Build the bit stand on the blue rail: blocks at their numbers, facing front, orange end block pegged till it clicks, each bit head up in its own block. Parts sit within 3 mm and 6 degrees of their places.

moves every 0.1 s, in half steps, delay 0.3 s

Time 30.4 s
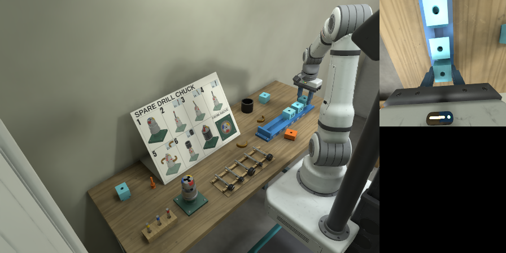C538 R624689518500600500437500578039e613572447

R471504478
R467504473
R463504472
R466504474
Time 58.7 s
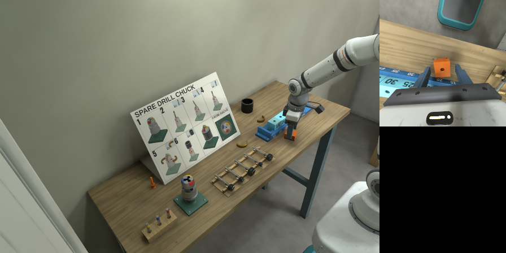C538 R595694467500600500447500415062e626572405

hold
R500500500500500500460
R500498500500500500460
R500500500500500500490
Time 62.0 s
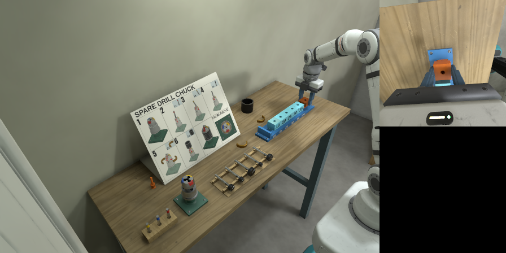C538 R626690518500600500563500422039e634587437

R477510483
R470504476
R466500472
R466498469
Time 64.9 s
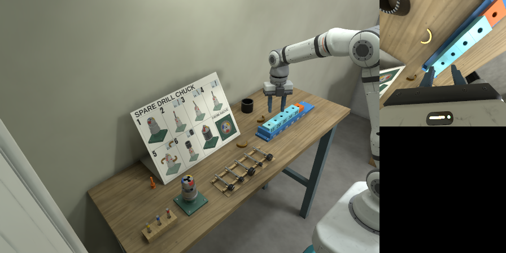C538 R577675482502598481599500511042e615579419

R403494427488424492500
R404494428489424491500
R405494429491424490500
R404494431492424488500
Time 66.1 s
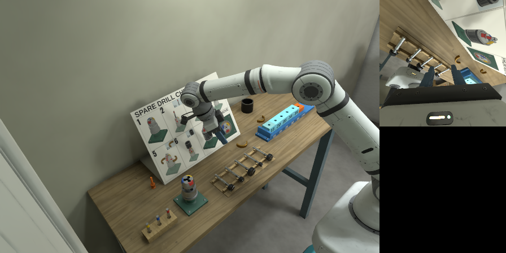C538 R516672439547588508483500598042e571598401

R385500434507424490500
R385502434510424493500
R384506436512424495500
R385516440513424496500
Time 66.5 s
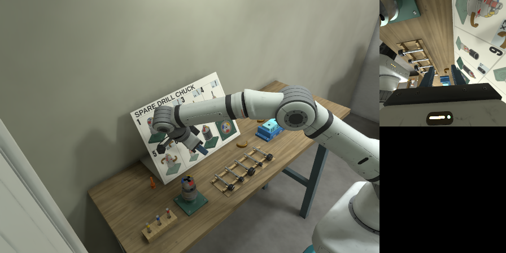C538 R496671427544584532440501580042e561607392

R392526447513424496500
R403536453516426499500
R418542461517432501500
R442538472513446502500
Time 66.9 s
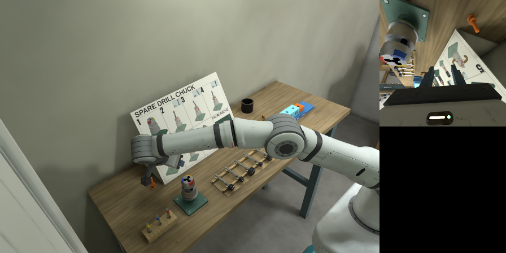C538 R470674413520578559405501531042e550622376

R461530484508464503500
R482516495503482503500
hold
hold
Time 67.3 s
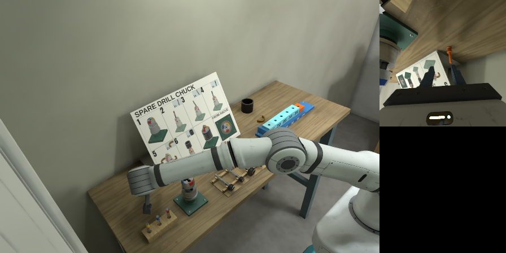C538 R456681406495572569400501492042e550622371

hold
hold
hold
R497502506500500500484
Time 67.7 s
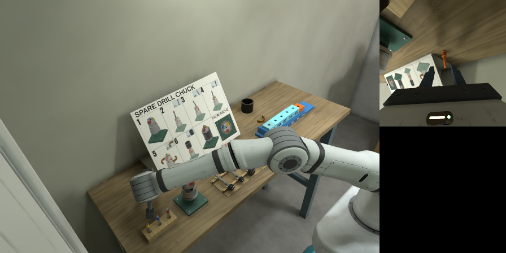C538 R453683405489571570401500484042e551621371

R493506510
R489516515
R488524519
R491534522
R494534520
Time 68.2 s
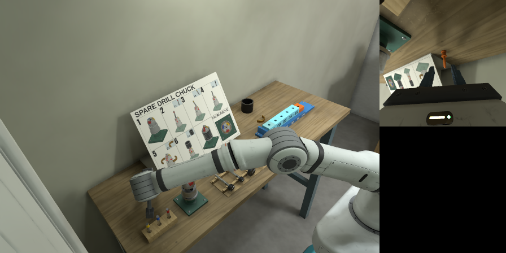C538 R453683406489571570401500484038e550622371

R497526514
R498518510500500500474
hold
R500504503
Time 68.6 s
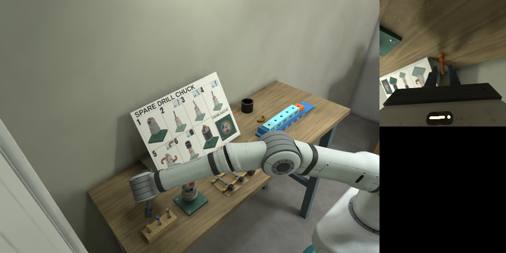C538 R451689410489571570401500484026e548626373

hold
hold
hold
hold
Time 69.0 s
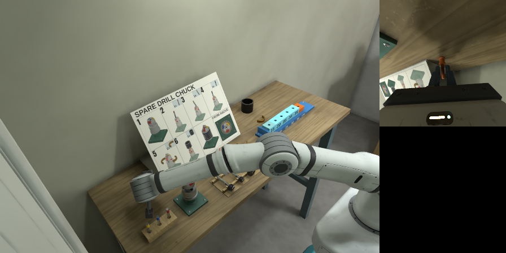C538 R451692411489571570401500484009e548628374

hold
R503486497
R506468495494502500500
R519438494483508499500
R534420499473514497500
R559418519465518497500
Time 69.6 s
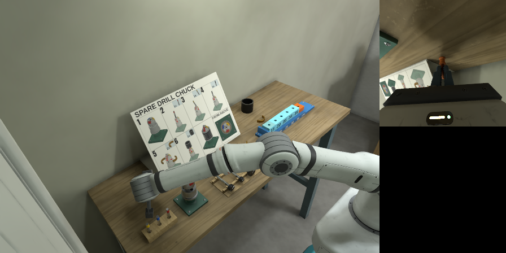C538 R451690411489571569401500484006e548627374

R576430544460522498500
R591450569462526500500
R594470582465526500500
R597484588470526503500
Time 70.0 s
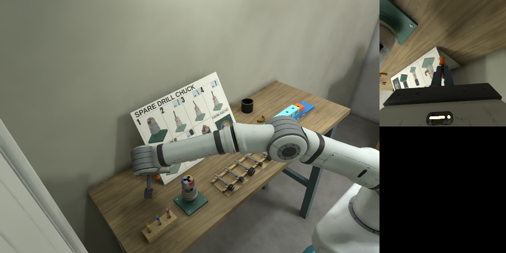C538 R461674414497585552400499496006e556613380

R600490588474526505500
R602494588477528505500
R603496585477526505500
R601498586477526508500
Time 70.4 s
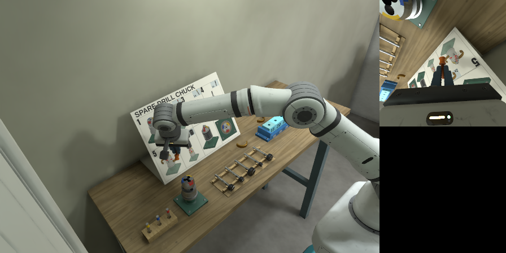C538 R481670431503595532401498515006e569598393

R603496585478526509500
R603496585481526509500
R603496585481524509500
R601498586480524510500
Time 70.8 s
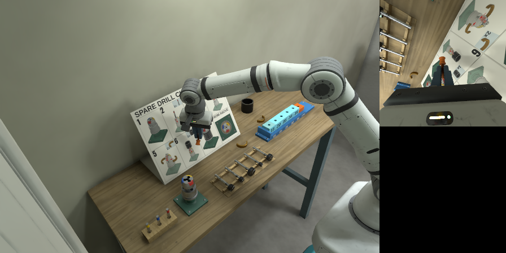C538 R499669446502598518405497532006e580590400

R603498585481524512500
R603502582481522512500
R603504579481522512500
R603512579480520513500
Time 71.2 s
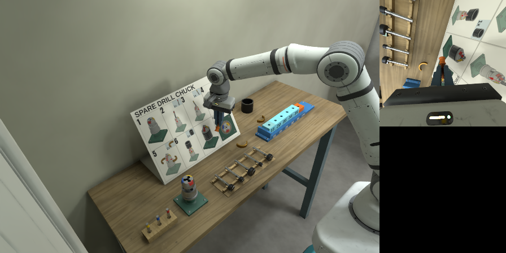C538 R520669464497600504413495549006e593584408

R603516579481520515500
R603522579480520516500
R600524579478520517500
R599528581478520517500
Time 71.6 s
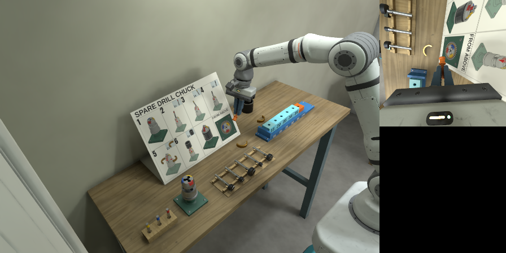C538 R544671482485598489423495563006e607582419

R599528581478520517500
R599528581479520519500
R597530582481518520500
R597530582482518522500
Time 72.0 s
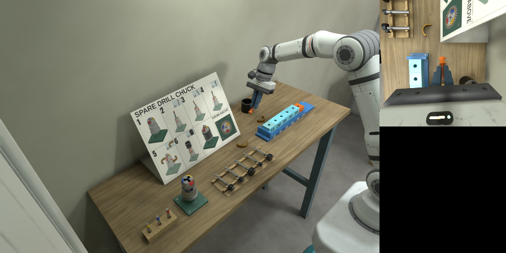C538 R562675496472594479432496573006e614585428

R597530582482520522500
R597534582484520521500
R593538580485520519500
R586544576488518519500
